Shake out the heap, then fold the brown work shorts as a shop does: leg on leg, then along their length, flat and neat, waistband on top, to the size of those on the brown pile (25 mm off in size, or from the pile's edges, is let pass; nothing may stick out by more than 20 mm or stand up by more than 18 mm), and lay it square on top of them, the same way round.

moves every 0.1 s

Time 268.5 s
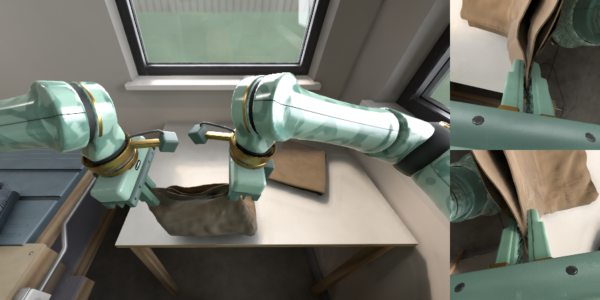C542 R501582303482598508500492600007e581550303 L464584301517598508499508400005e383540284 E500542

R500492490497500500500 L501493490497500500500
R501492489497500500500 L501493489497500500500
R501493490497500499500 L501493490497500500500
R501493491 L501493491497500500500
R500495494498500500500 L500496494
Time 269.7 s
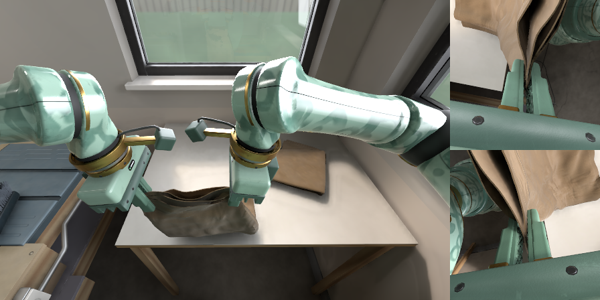C542 R502578297483599503500497600007e581545303 L465580296517598503499503400005e383537284 E500542

hold
hold
R500499499
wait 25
R500502500e503492500 L500502499
R500509500e507481500 L500509500e499503498
R500517500e508479499 L500518500e497506499
R500523500e506486499 L500525500499499499500e497511499
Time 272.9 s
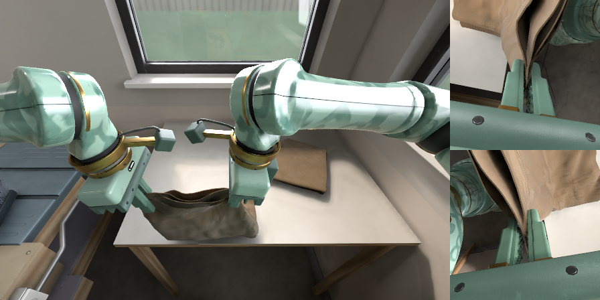C542 R502579297484599503500497600007e582536303 L465580295517598503499503400005e383535284 E500542

R500526500e504494499 L500527500e498516501
R500526499e502500500 L500526499e499518502
R500522499e501501500 L500522499e500516503
R500516499e501499499 L500517499e500513502
R500508499e500494497 L500509499e499506502
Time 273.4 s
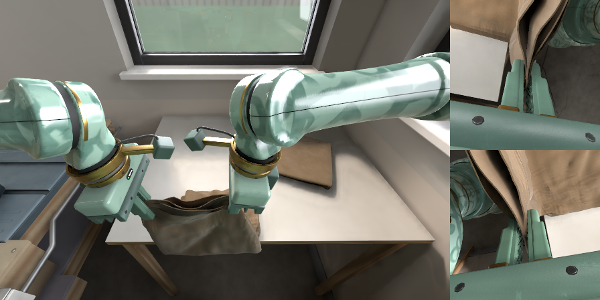C542 R502580294483599503500497600007e583523300 L465581292518598503500503400005e382531281 E500542

R500501499e500492497
hold
hold
L500500499
hold
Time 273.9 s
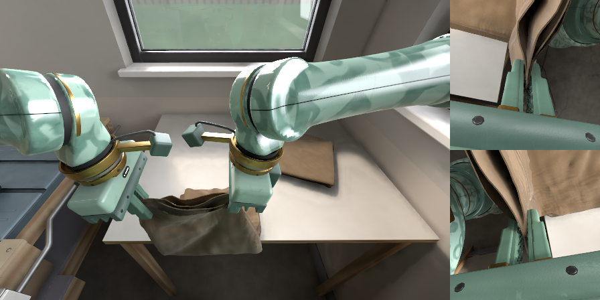C542 R502578293484599503500497600007e583519298 L465579292518598503500503400005e382529281 E500542

hold
hold
R500507509500499500500 L500506509
R501514519499499501500 L500513519499500500500
R501518525 L500517524498500501500
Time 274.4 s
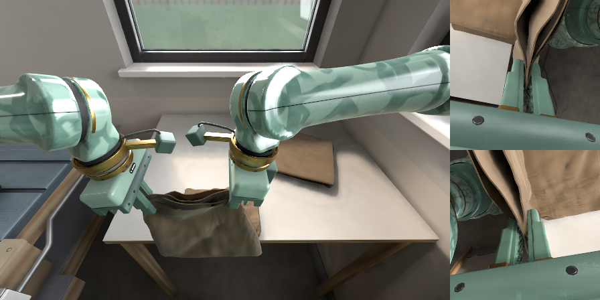C542 R502582299483599502499498600007e584522299 L465583297518598502500502400005e383531282 E500542

R501517526499500500500 L500517524
R501517525499499500500 L500517523499499500500
R500517523498499500500 L499516523499499500500
R500517524 L499516524498499500500
R501517525499500500500 L500516524
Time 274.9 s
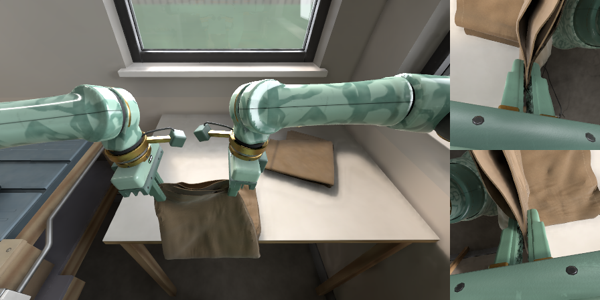C542 R502591312483599499498501600007e583531301 L465592309517598499501498400005e385538285 E500542

R501517522499499501500 L500516521499500500500
R500517519499499500500 L499516518499500500500
R500516517499500500500 L499516516498499500500
R500517517498500500500 L499516517498499500500
R500517518498499500500 L500516517498499500500
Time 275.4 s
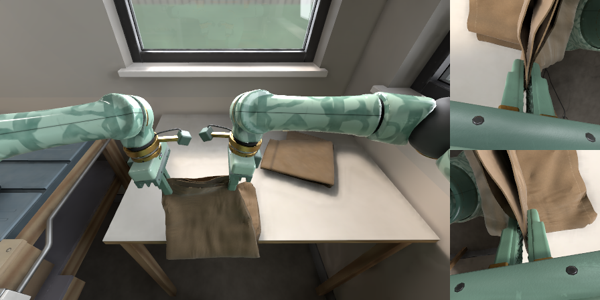C542 R502600322483598495497505600007e581539303 L464601319518598496502495400005e389543288 E500542

R500517518498499500500 L500517517
R500516518 L499517517499499500500
R500516517499500500500 L499516517498499500500
R500516517499499500500 L499516517498499500500
R501517517498499500500 L499516516498499500500
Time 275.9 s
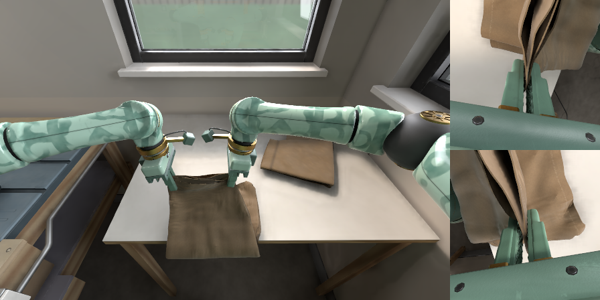C542 R501609332483598491495508600007e576546304 L464610328518598493503492400005e393549291 E500542

R501516516 L499516515
R500516514499500500500 L499515513499499500500
R500515513499500500500 L499515512498499500500
R500515513498499500500 L499515512
R500516513 L499515513499500501500
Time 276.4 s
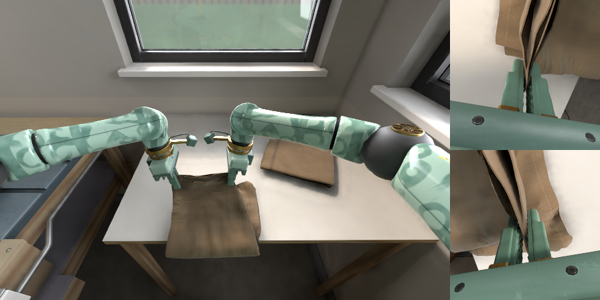C542 R501617339483598488494512599008e570553304 L464619335518598490505489401005e398554293 E500542

R500516513499500500500 L499515512499499501500
R500515512499500500500 L499514512498499500500
R501514511499499499500 L499513511
R500508507 L499509507
R500502503500500500500
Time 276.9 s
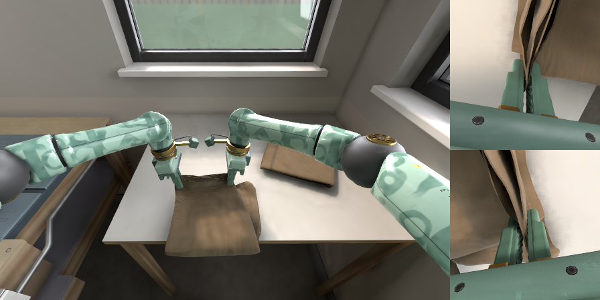C542 R501624344484598485493514599008e563558304 L464625340518598488505487401005e403558295 E500542

R501499500
hold
hold
L499499500
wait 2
R501499500
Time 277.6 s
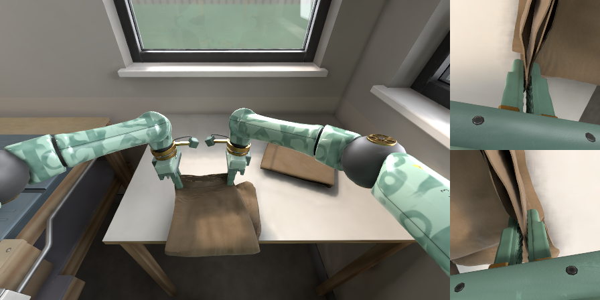C542 R501624344483597486494513599008e563558304 L464625340518598488505487401005e403558295 E500542

L499499499
R498496500 L497497498499499500500
R496493499500499499500 L494494496499498500500
R494491499500498499500 L493492495499497500500
R494492499 L492492495499497501500
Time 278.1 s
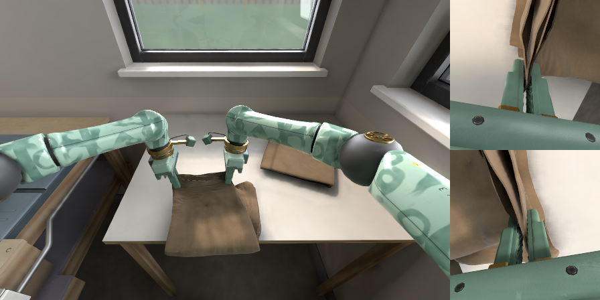C542 R499622344484598485492514599007e561557304 L462623339519597488508486401005e401557294 E500542

R494495500500498500500 L492495497499497501500
R494500502499498500500 L492499498499498500500
R494503502499498500500 L492502499498498500500
R493503502499498500500 L491504499498498500500
R496505503499498499500 L494505501
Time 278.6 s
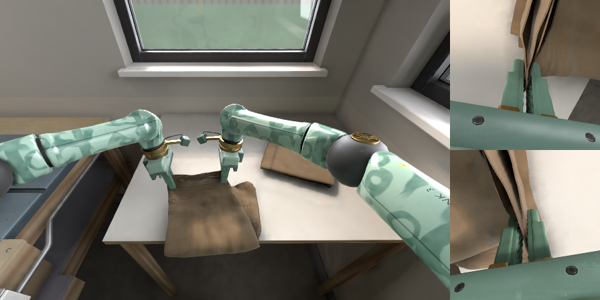C542 R495622345484597483489515598007e556557304 L458624339519597486512484402005e398557293 E500542

R499507504499499499500 L497507502499499501500
R501509504 L498509503499499501500
R501509504 L498509504
R501509504499500500500 L499509504499499500500
R501509504 L498509503
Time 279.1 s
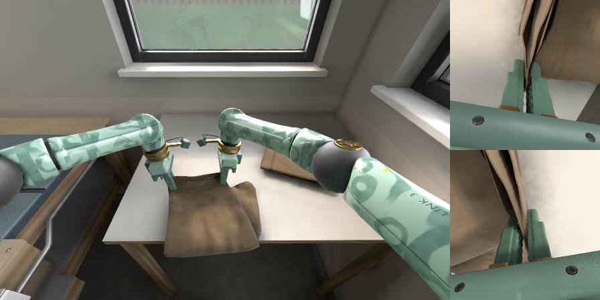C542 R495627347484597481488517598007e549560303 L458628341519597485513482402005e400559294 E500542

R501509504 L499509503
R501510503 L499509503
R502510503 L499510503
R502509503 L499510502
R502506502 L499506501
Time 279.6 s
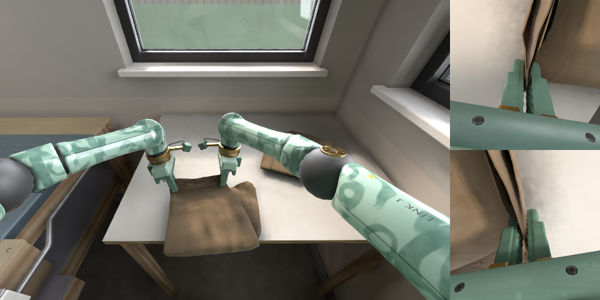C542 R494632349484597481488517598008e544562301 L458633342520597485513482402005e403562294 E500542

hold
hold
hold
hold
R502500501500502499500 L498501503500504500500
R502501501500504498504 L497502506500506500510
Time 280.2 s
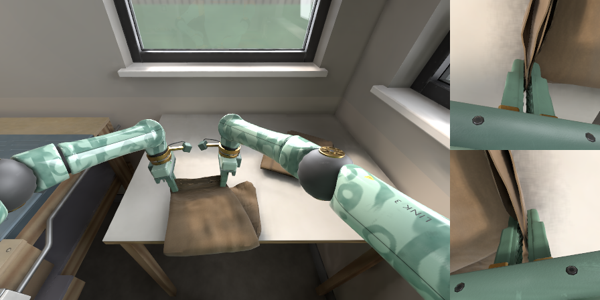C542 R494633349484597481490517598008e543563301 L458634343519597485510483402005e404563294 E500542

L497502505500504501507
hold
L501499500
hold
hold
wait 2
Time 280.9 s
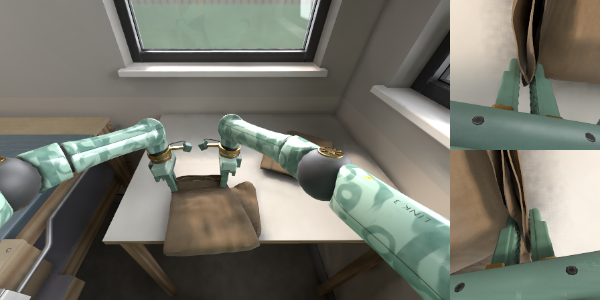C542 R495633349485597482492517598012e543563301 L457634344518597484508483402013e405563295 E500542

hold
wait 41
R500500499500500500512 L500499499500501500512
hold
L500500500500500500500
L500500500
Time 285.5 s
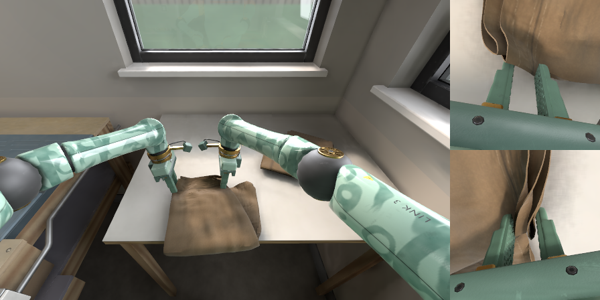C542 R495633349485597481492517598024e543563301 L457634344518597484507483402025e405563295 E500542

R500499501501500500500 L500499500
R500498505504500500500 L500498505504500500500
R500497510507500501500 L499497510507500500500
R500497512508500501500 L499497512508500501500
R499496513508500501500 L500496513508500501500
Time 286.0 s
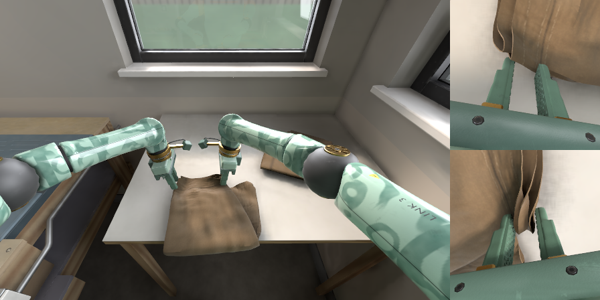C542 R495632353484598490492508599024e546562302 L457634348517598493507491401025e404563295 E500542

R499494514508500500500 L500494514508500501500
R499492515507500500500 L499492514507500500500
R499490515506500501500 L499490514506500500500
R498488514506500501500e498491501 L499488514506500500500
R499482510506501500500e507487503 L500482509506500501500
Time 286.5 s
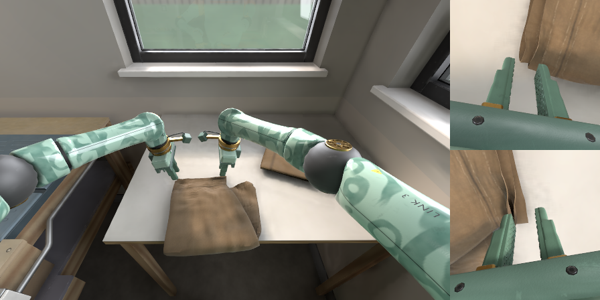C542 R494628361483599502492496600024e545560302 L456629356517598504507503400025e404561295 E500542

R500475505505500500500e516485504 L500475504506500501500
R501472502505500501500e520484506 L500472501505500500500
R500472501505500501500 L500473501504500500500
R500482500 L500483500
L500493500501500500500
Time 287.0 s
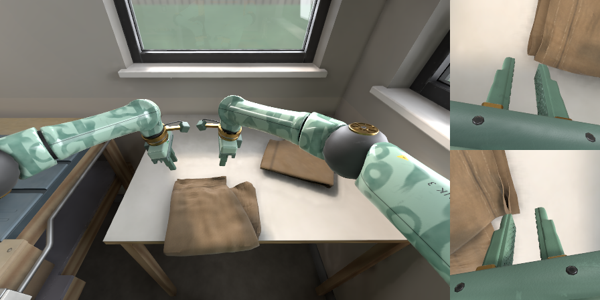C542 R494617362483598509492489599024e553553305 L456618357516598511507510401025e401556295 E500542

hold
hold
hold
hold
R500506486502501499500
R501513471503501499500
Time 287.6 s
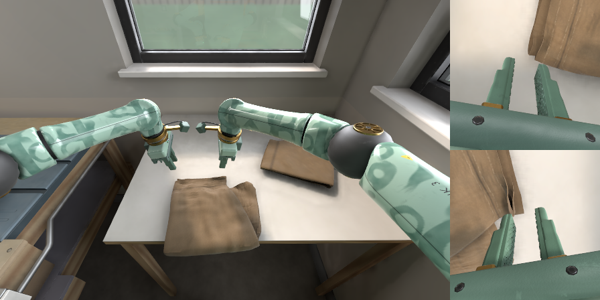C542 R494619358484598511493488599024e555553305 L457618357516598511507510401025e401556294 E500542

R502517463503501499500
R502517464503501499500
R501518475
R501520487
R501521494
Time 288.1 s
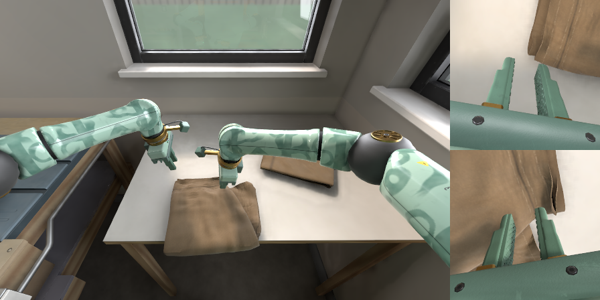C542 R495629346485598514494484599024e565556304 L456618357516598511507510401025e401556295 E500542

R501520496
R501513502
R501506508
R501503512
R500503513
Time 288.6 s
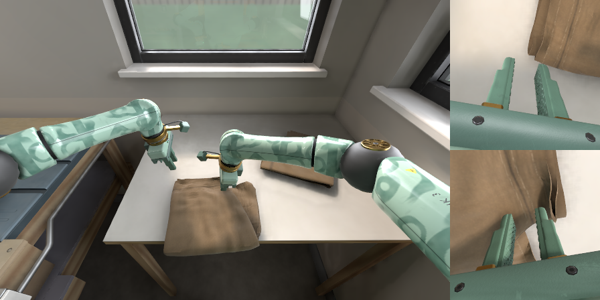C542 R495634349485598514494485599024e563560303 L456618357516598511507510401025e401556295 E500542

R500503514
R501502513
R501502512
R501502511
R500502511
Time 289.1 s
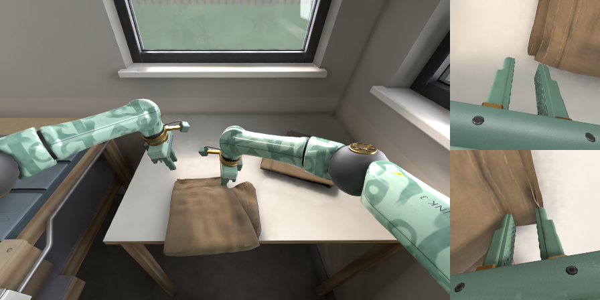C542 R495635356485598514494485599024e558562303 L456618357516598511507510401025e400556295 E500542

R500502511
R500502509
R500502506
R501503506
R501503506
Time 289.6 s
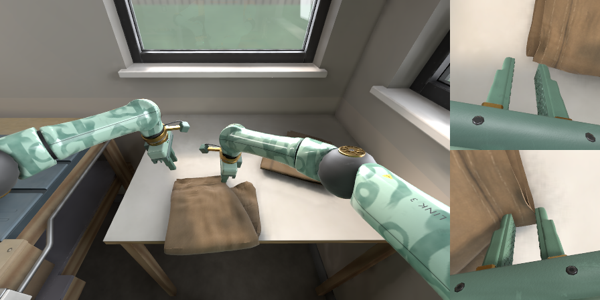C542 R495636360484598514494485599024e554563303 L456618357516598511507510401025e401556295 E500542

R500503504
R500501502
R501492500
R502482498
R502474498e513482506
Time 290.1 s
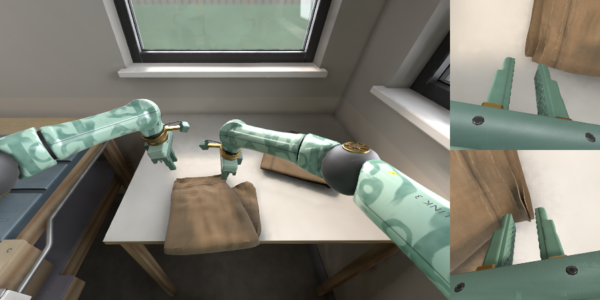C542 R496631360485598514494485599024e555562303 L456618357516598511507510401025e401556294 E500542

R501472497
R502472497
R501474497
R501484498
R500494498
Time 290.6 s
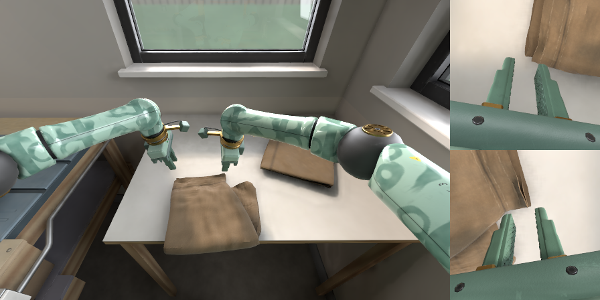C542 R496620359485598514494484599024e560553305 L456618357516598511507510401025e400555295 E500542

hold
hold
hold
hold
R498507500501499500489
R497515501502498500476
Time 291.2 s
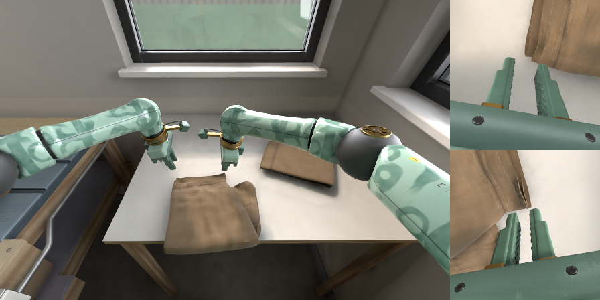C542 R496622359485598515493484598000e559554305 L456618357516598511507510401025e400555295 E500542

R496519502503497500500
R496518502503498500500
R497516501
R499516500
R499515501
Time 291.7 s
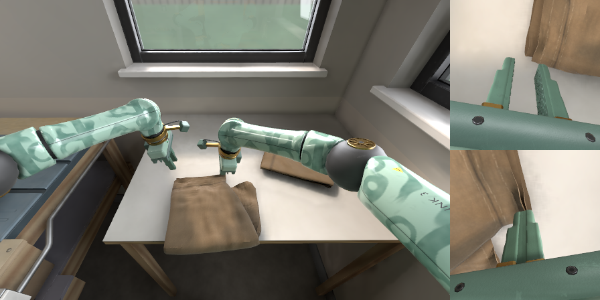C542 R495631360484597517490481598000e556560303 L456618357516598511507510401025e400555295 E500542

R499515501
R499511501
R500508500
R500505499
R500505500
